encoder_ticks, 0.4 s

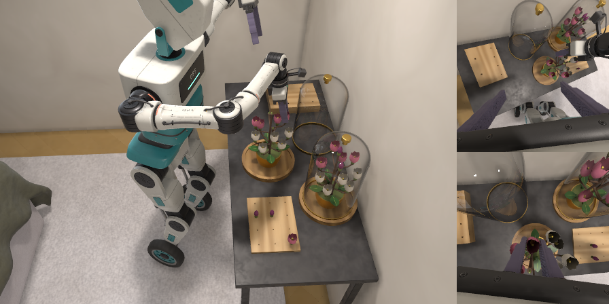R joints 97 -7 -87 74 -96 90 -110, 471 120 254, 21 4 -98, 19 -98 0, 29. L joints 117 91 -59 126 126 -108 63, 281 325 445, 33 -27 -90, 18 -92 34, 128. Torso joints 385. Base. Camera 677 -1008 1336, -24 61 -75, 93 36 -1
3146,1968,1057,2892,955,3069,801,29,3375,3082,1373,3483,3485,814,2766,128,385,0,0,2048

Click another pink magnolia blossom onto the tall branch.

3138,1972,1051,2899,952,3061,799,25,3374,3080,1373,3481,3484,814,2767,128,384,0,0,2048
